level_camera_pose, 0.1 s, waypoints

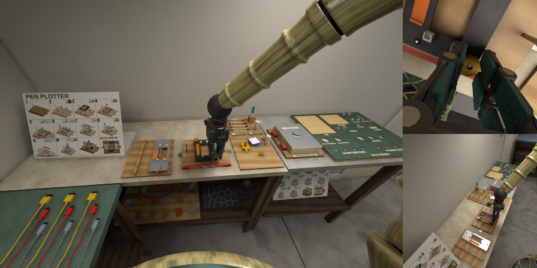R 62 489 471, -1 100 0, 97 1 23, 20. Base. Head -3 39. Camera 550, 0 63 78, 100 0 0
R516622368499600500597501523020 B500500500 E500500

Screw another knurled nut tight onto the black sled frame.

R516622368500600500590500456000 E502503
